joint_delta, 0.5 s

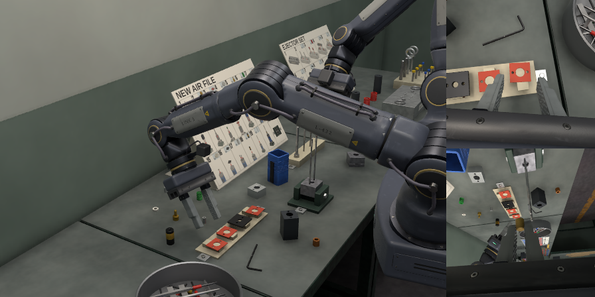R joints 24 9 11 126 31 43 69, 370 -158 231, 19 64 -74, -96 29 0, 10. L joints -7 76 -4 46 -22 97 -6, 534 169 73, -53 22 -82, 38 93 0, 45. Torso joints 542. Base. Camera 77 1126 721, 36 -84 -41, -92 -39 -2

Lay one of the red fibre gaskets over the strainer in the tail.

R526632562526519381413497 L500499500501500500500500
